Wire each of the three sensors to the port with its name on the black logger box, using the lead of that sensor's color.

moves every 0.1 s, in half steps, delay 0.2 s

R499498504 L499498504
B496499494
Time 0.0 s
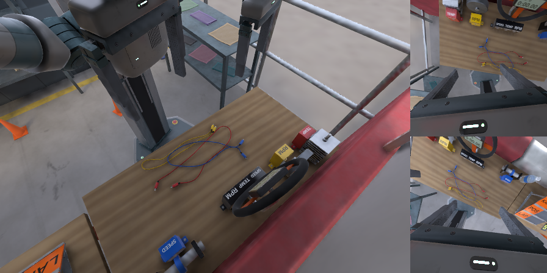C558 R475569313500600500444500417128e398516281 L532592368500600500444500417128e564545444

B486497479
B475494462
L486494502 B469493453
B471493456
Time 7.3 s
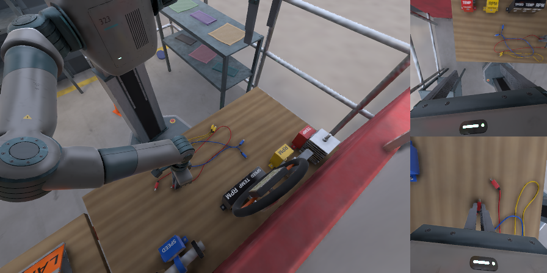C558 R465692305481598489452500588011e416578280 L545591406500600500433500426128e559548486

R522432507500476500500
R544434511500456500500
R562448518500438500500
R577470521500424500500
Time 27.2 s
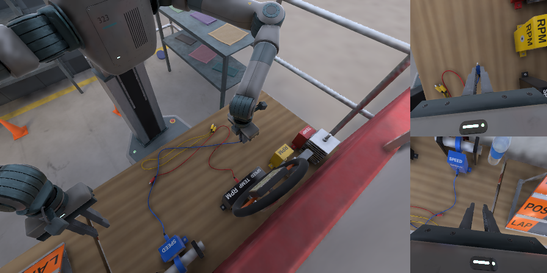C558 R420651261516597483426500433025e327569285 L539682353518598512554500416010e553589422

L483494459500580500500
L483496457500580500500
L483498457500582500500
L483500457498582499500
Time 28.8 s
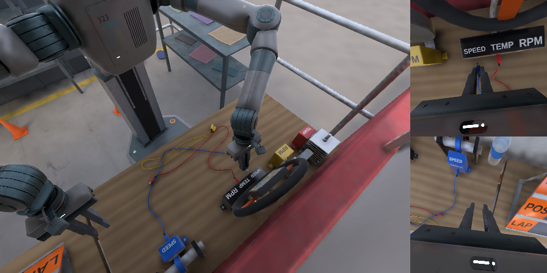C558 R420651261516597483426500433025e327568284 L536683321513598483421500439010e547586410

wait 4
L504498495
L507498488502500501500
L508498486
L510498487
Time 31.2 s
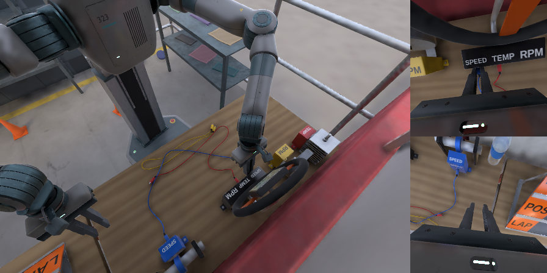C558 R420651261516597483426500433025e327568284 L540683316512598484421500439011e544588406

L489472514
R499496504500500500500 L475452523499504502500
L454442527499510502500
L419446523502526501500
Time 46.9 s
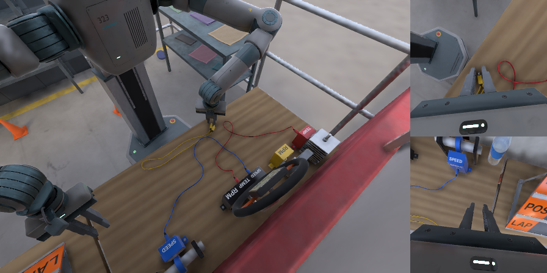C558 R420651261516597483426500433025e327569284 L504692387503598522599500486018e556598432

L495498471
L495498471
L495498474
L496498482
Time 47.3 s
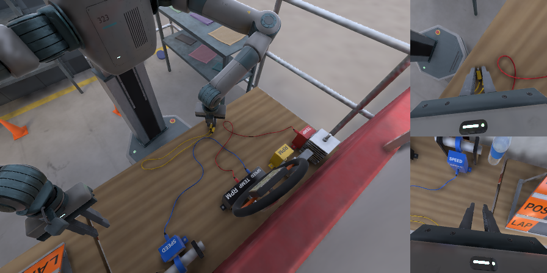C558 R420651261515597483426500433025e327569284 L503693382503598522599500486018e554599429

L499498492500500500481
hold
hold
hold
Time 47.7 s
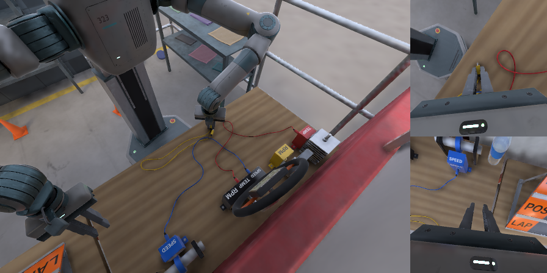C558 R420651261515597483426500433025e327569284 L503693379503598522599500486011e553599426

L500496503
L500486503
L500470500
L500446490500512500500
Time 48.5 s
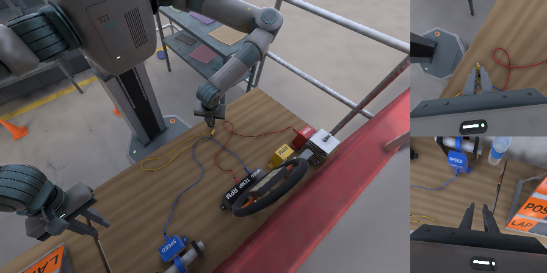C558 R420651261515597483426500433025e327569284 L503685377504598521598500480011e553595424

L505488415500586500500
L506496414498588499500
L506498414498590499500
L506498414498590499500
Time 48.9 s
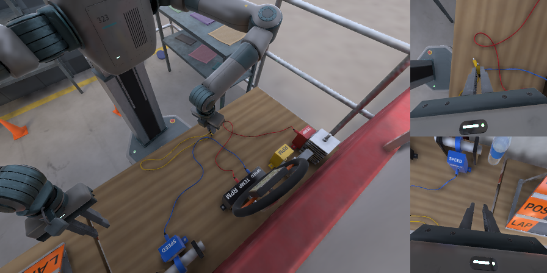C558 R420652261515597483426500433025e327569284 L504679363514598517576500435011e549588414

L504498412498588499500
L504498412498588499500
L501500413500588500500
L501500413500590500500
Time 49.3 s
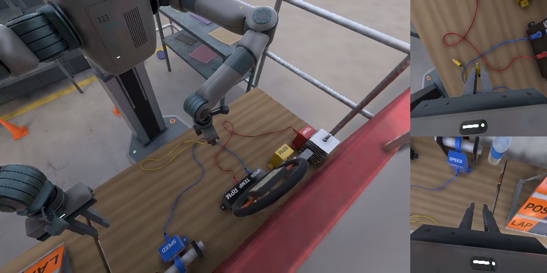C558 R420651261515597483426500433025e327569284 L505679347521597507533500406011e543585405

L501500413500590500500
L501498410497590500500
L502500408497588500500
L507502402497588500500
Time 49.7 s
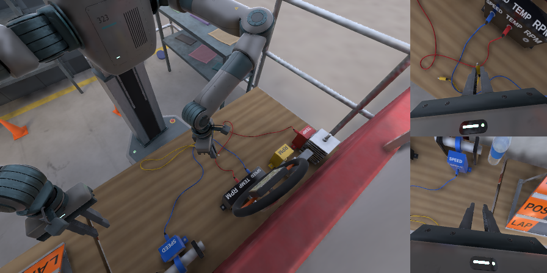C558 R420651261515597483426500433025e327569284 L505679332522598496480501402011e539583399

L514506400498584499500
L523510401498572499500
L529512409498554499500
L529512429498534499500
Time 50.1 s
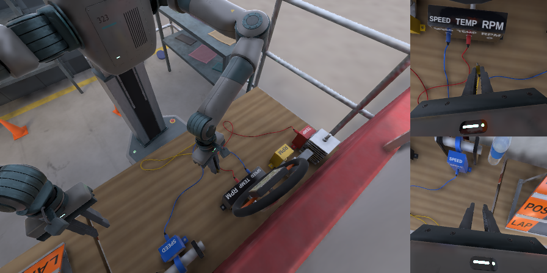C558 R420651261515597483426500433025e327569284 L506680317518598487439500421011e535583394

L527510452
L517506475
hold
hold
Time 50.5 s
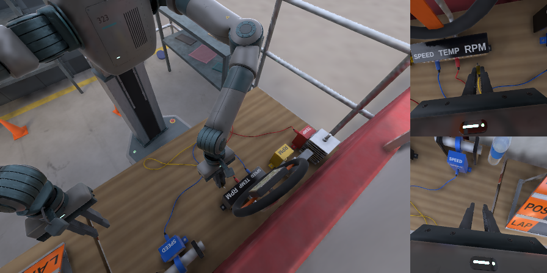C558 R420651261515597483426500433025e327569284 L512683302514597483421500439011e530587390

hold
hold
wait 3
L502496497502500501500
L506496489
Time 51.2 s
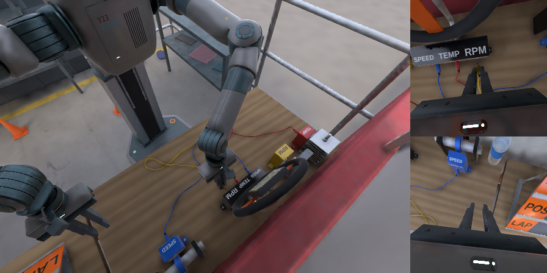C558 R420651261516597483426500433025e327569284 L512683302514597482421500439011e529587389

L508496486500502503500
L507498488
L509498489
L511498489
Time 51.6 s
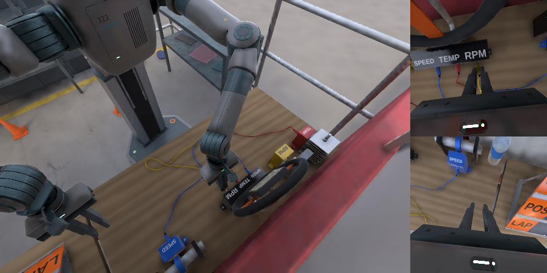C558 R420651261516597483426500433025e327569284 L513683300513598483421500439011e528588388

L511496489
L513496487
L516496482
L517498481
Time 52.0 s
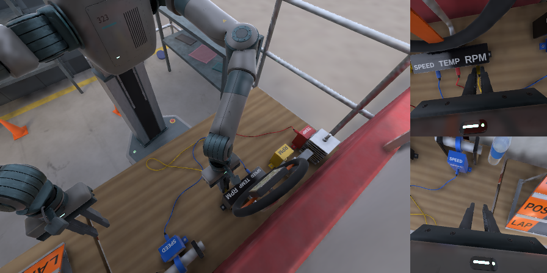C558 R420651261516597483426500433025e327569284 L514683298512598484420500439011e527589387

L516498482
hold
L508498493495500496500
L504498498
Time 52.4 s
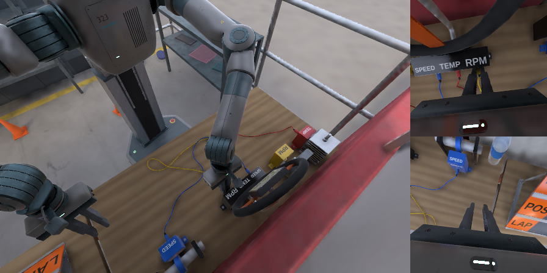C558 R420651261516597483426500433025e327569284 L515683297512598485421500439011e525590386

hold
hold
hold
L502496501498500499514
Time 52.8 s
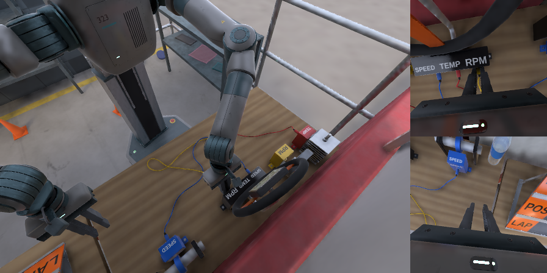C558 R420651261515597483426500433025e327569284 L515683297513598484421500439011e525589386

L500496503
L497486508
L491472515
L484450531497492500500
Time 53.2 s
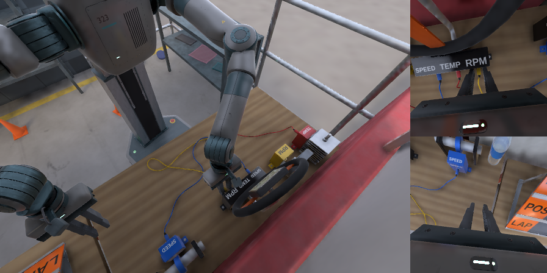C558 R420652261515597483426500433025e327569284 L515683297513598484421500439025e526589386

L478438549497482500500
L476446570499460502500e532448524
L483462585500440500500
L488484591502424501500
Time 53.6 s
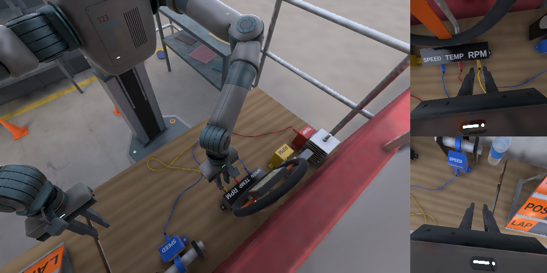C558 R420651261516597483426500433025e327569284 L513677301514598483423500436025e530584389

L492496595502416501500
L492504595502414501500
L494506596503412500500
L494506596503412500500
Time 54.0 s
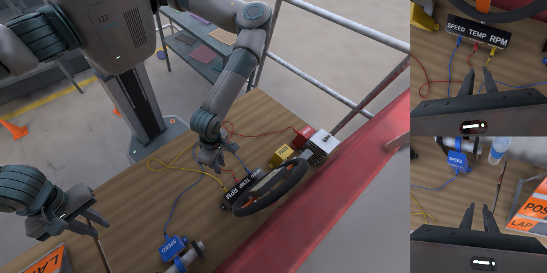C558 R420651261516597483426500433025e327569284 L510672315519598489454499411025e535577394

L491508597502412501500
L490508598500412500500
L489510600500412500500
L489512603503412500500
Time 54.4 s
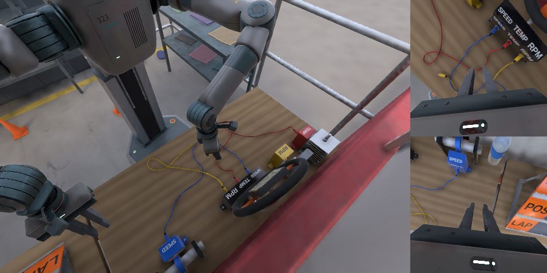C558 R420651261516597483426500433025e327569284 L509674333521598502511500401025e538578398

L488514604502412501500
L487518606502414501500e530518543
L487520606502416501500e532522550
L488520597502426501500
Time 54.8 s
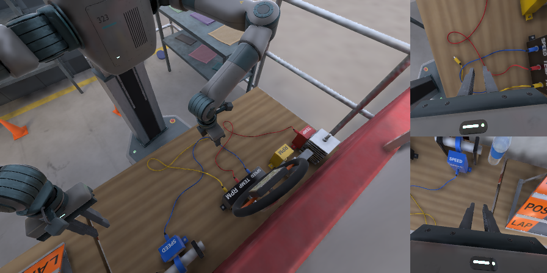C558 R420651261516597483426500433025e327569284 L507676350517598513559500419025e543581405

L490520585503438500500
L492516562501456498500
L494512544501470498500
L496506522500484500500
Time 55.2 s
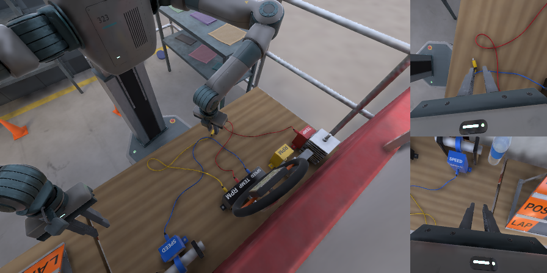C558 R420651261516597483426500433025e327569284 L505680366510598519587501451025e549584414

L499502512
hold
hold
hold
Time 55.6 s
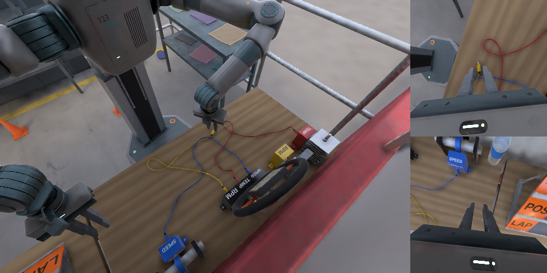C558 R420651261516597483426500433025e327569284 L505681370509598520592500460025e551586417

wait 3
L499510502
L499522502
L499544502
L500556503
L500552503498502499500
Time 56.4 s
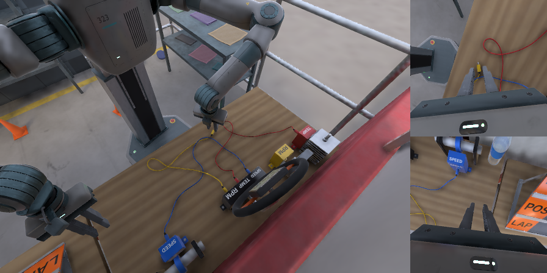C558 R420651261516597483426500433025e327569284 L505683370508598520592500460025e551587417

L500538503
L499522502
L499508502500500500475
hold
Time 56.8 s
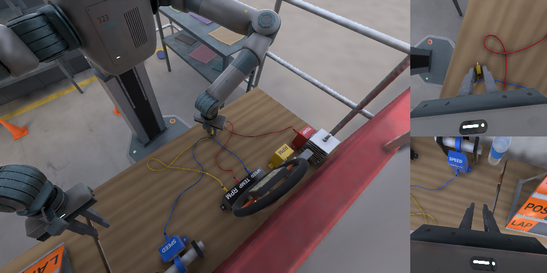C558 R420651261515597483426500433025e327569284 L505691370509598520591500459025e550593416

L500498503
hold
L500496503
L500484503
L502468501500502500500
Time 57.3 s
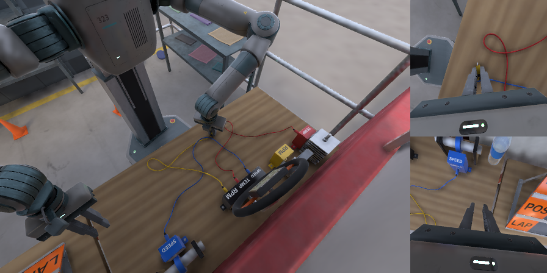C558 R420651261516597483426500433025e327569284 L505693370509597520591500459011e549594416

L511446499500512500500
L526432495500526500500
L550436491500548500500e513440510
L567450486500568500500e515442517
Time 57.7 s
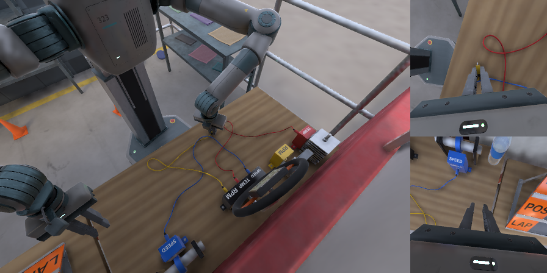C558 R420651261515597483426500433025e327569284 L505688370509598520590500457011e550591417

L579472483500580500500e514456521
L583486481500586500500e515470527
L586496480498588499500e517474533
L584498479498588499500
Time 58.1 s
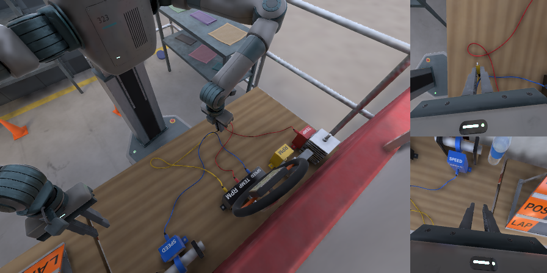C558 R420651261516597483426500433025e327569284 L513680368514598517575500433011e553581420

L584500479498588499500
L583498478500588500500
L583500478501588498500
L583498478498590499500
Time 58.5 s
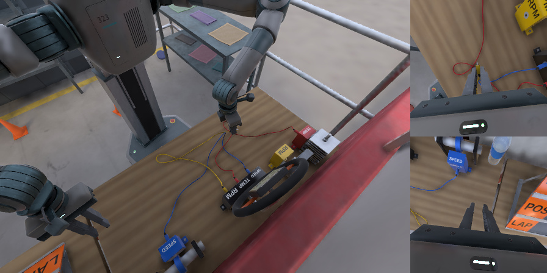C558 R420651261515597483426500433025e327569284 L530679363521598505526500403011e556577426

L584500476498590499500
L584500476498588499500e512486537
Re507496498 L586504467500586500500e511494526
L589506460498584499500e505504516
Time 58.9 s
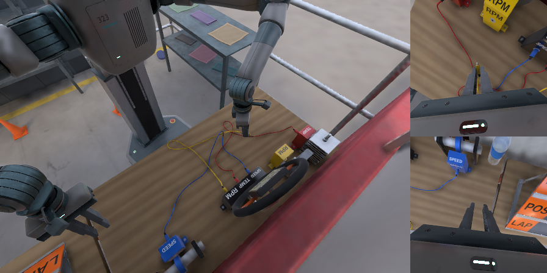C558 R420651261516597483426500433025e327569284 L544679359521598494473500404011e559575434

L587510453498572499500
L579514450498556499500
L558512454498534499500
L538510464
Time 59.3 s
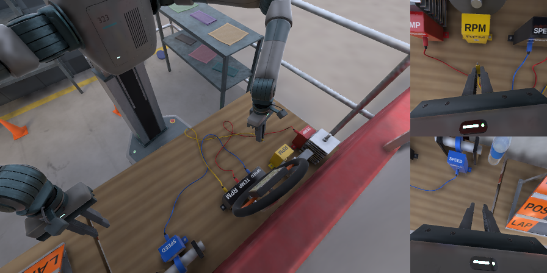C558 R420651261516597483426500433025e327569285 L557680353516598486435500424011e560575437

L520504477
L509500492
hold
hold
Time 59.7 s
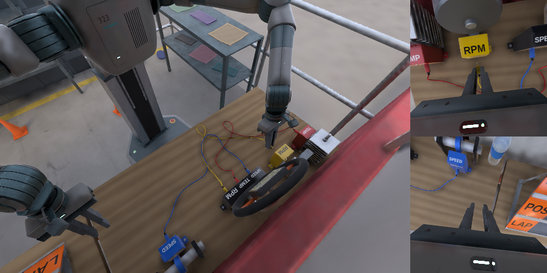C558 R420651261515597483426500433025e327569285 L567683345513598482421500439011e559578433

hold
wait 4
L502498497500502500500
L507500490
L510500487
